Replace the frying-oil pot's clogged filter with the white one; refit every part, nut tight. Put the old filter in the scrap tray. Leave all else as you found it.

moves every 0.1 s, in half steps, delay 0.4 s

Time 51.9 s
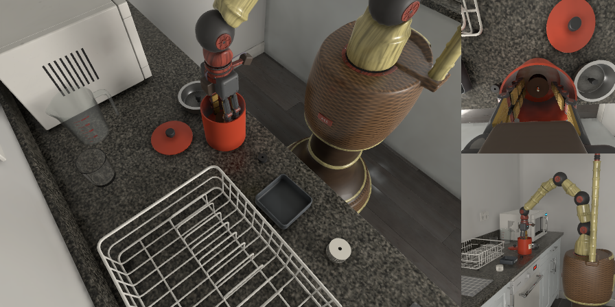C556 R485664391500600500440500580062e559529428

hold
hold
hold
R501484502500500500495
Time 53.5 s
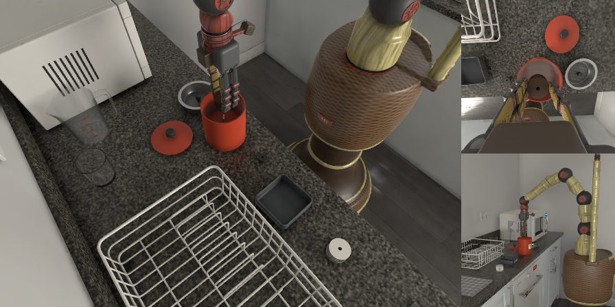C556 R487640389499600500440500580048e568522433

R553516421
R555530420
R553538421497498499500
R552546427
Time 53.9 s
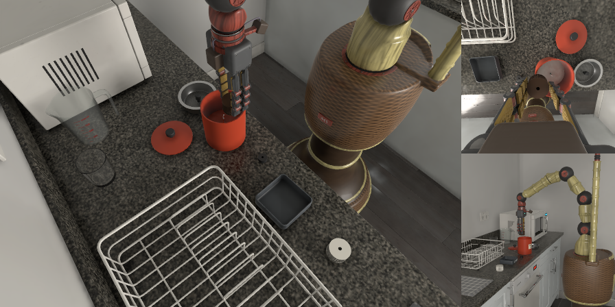C556 R494634378500600500438500579048e572520431

R550550428497498499500
R550552428
R548554429500496500500
R546556433
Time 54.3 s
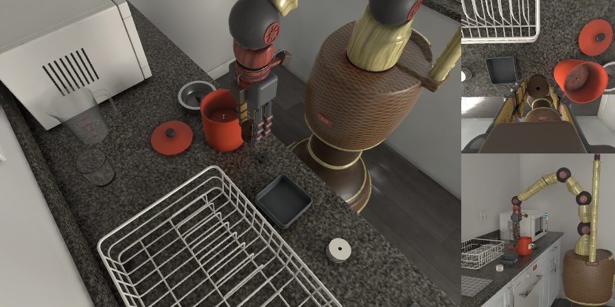C556 R505642361500600500437500578048e574522424

R542554438497498499500
R536546449
R528536462497498499500
R518524476
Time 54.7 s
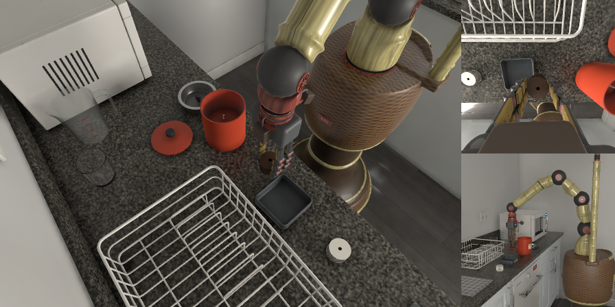C556 R516654345500600501436499576048e573527414

R510514486
R505504497
hold
hold
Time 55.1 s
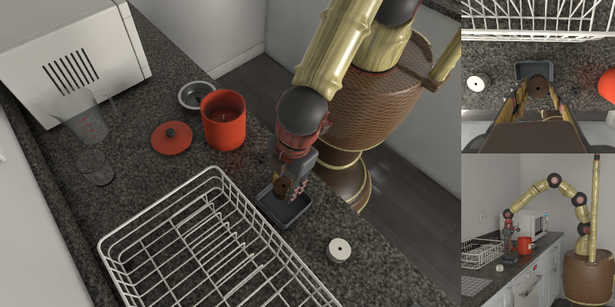C556 R523663334500600500435500576048e572532404

hold
hold
Re492500484
hold
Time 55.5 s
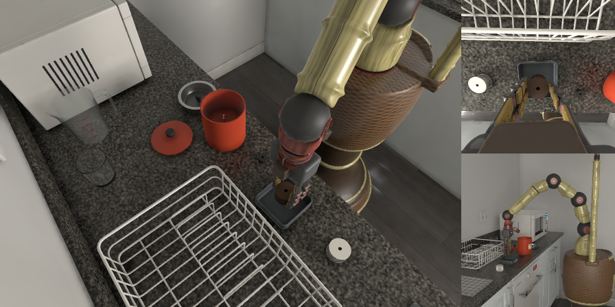C556 R524665332500600500435500576048e572533402

hold
R501506502
R502516503
R501530504
R499538503
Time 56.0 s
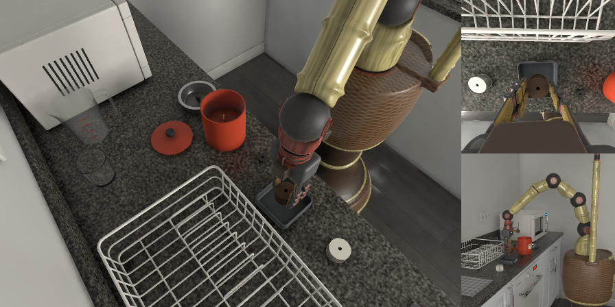C556 R524665332500600500435500576048e572533402

R499536503
R502528503
R502518503
R501512504500500500512
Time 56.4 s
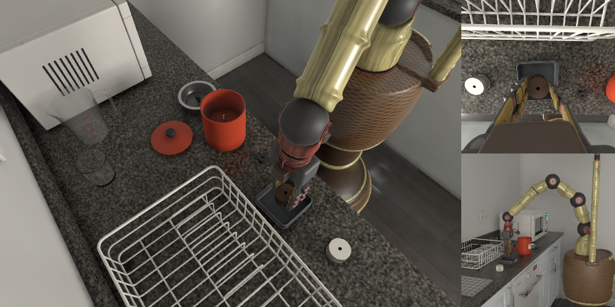C556 R524669332500600500435500576048e571534401

hold
hold
hold
hold
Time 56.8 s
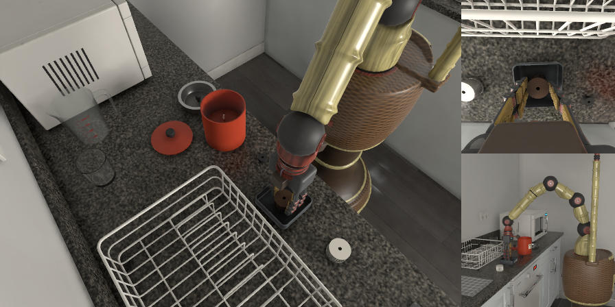C556 R524676332500600500435500576048e569537398

R501496502
hold
hold
hold
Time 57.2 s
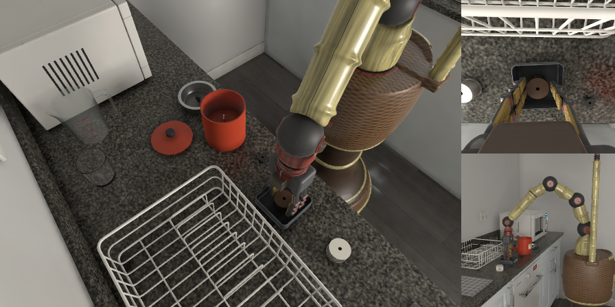C556 R524677332500600500435500576059e568538397

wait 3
R499494506
hold
R499496503
hold
R501496502
R501486502
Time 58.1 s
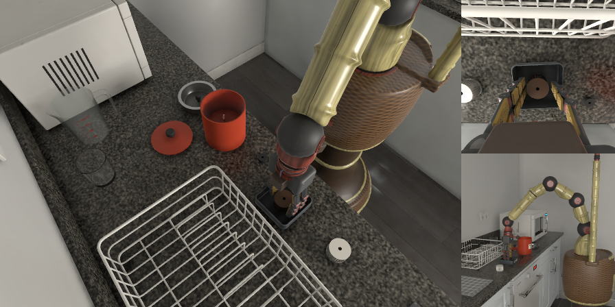C556 R524677332500600500435500576060e568538397

R501472502500500500508
R503450501
R506436498
R516434484
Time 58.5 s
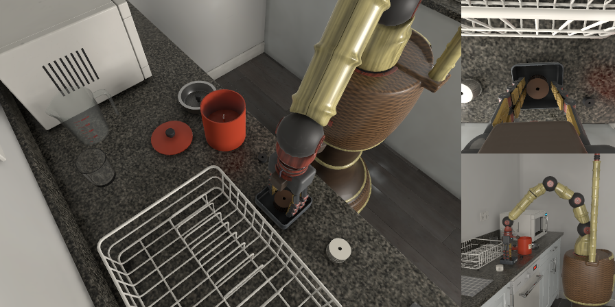C556 R524677332500600500435500576060e568538397

R529444468
R546466450500502500500
R560486438500504500500
R564502430500504500500
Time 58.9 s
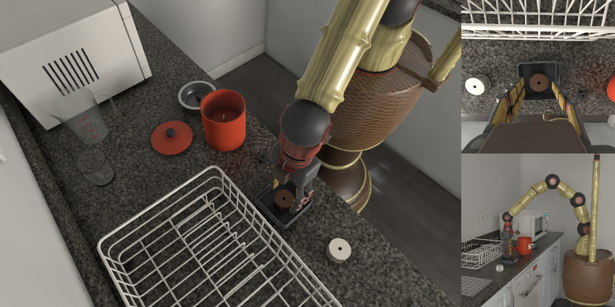C556 R525666331500600500435500576068e571534401

R564510430500504500500
R562522434499504498500
R558526439
R549524450497504499500
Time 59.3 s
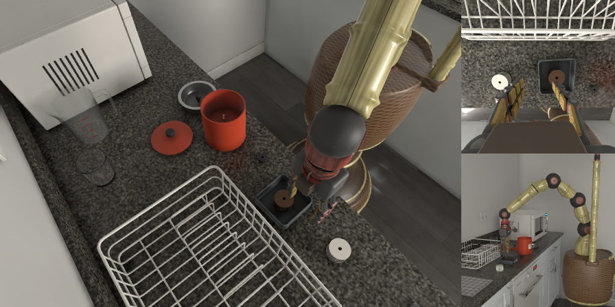C556 R535660320500600500436500577068e576533398

R538520463
R525512476
R514506486499502498500
hold
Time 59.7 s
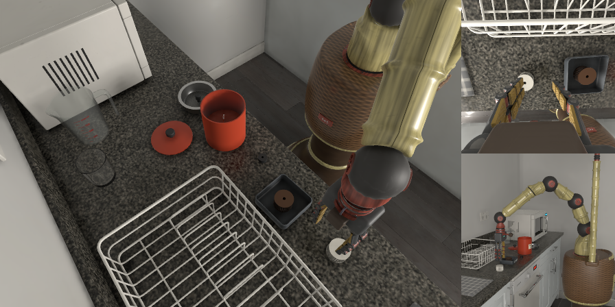C556 R548666305500600501438499579068e580538388

hold
hold
hold
R502506503
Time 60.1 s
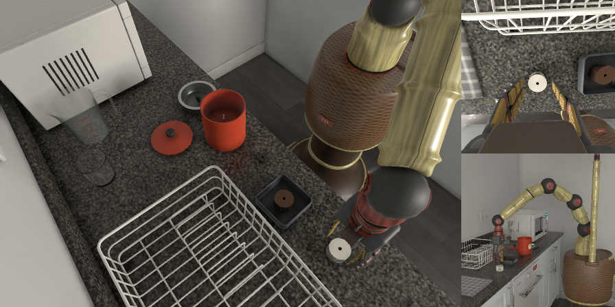C556 R553669300500600501440500580068e582542383

R505516504
R503528505
R502530503498500501500
R501524504
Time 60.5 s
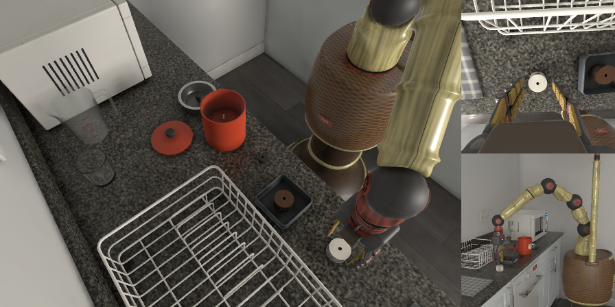C556 R553669300500600500440500580068e582542383

R501514504498500501476
R501508504
R501504502500500500500
hold
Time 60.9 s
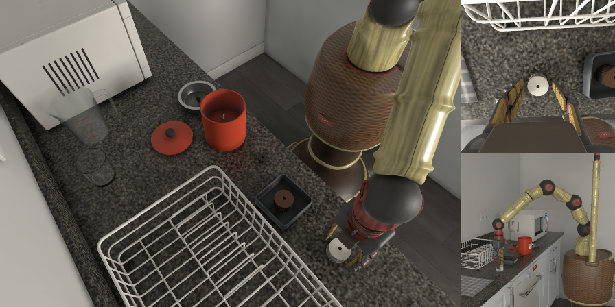C556 R553675300500600500440500580068e582544381

hold
hold
hold
hold
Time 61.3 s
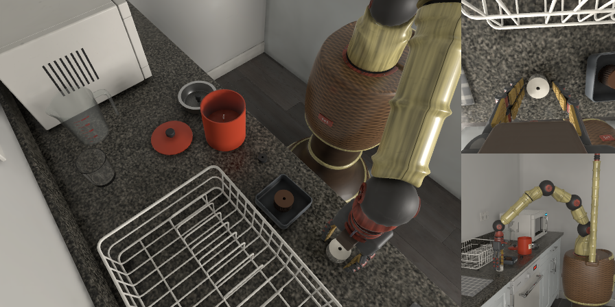C556 R553678300500600500440500580066e582545380

hold
R499484506500500500495
R495468511
R486448522
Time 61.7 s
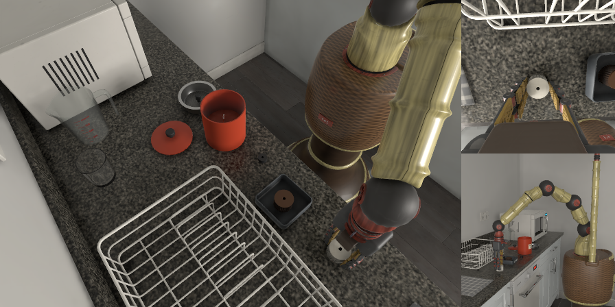C556 R553678300500600500440500580048e582545380

R474434540
R460428556
R450432570
R444438578
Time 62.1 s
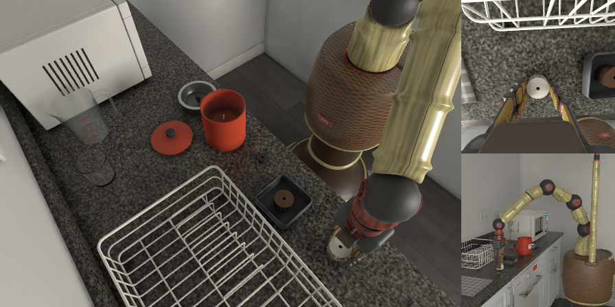C556 R553674301500600500440500580048e582544382

R443444580
R442450582
R440454583
R440456586
